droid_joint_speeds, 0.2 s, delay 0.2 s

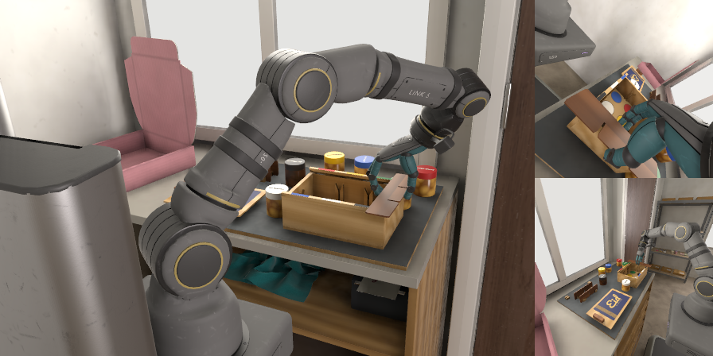R joints 35 36 -2 72 31 94 -128, 445 -185 96, 0 -1 -100, 6 100 -1, 41, tips 14 13 104, 19 66 105, 6 66 105. Torso joints 472. Base. Camera -398 -376 500, 81 43 -40, 45 -89 -6

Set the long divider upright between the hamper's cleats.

[0.00, 0.00, 0.00, 0.00, 0.00, 0.00, 0.00, 0.31, 0.000, -0.021, 0.000, 0.000, 0.023, 0.000, -0.001, 0.022, 0.000, 0.000, 0.000, 0.000, 0.00]
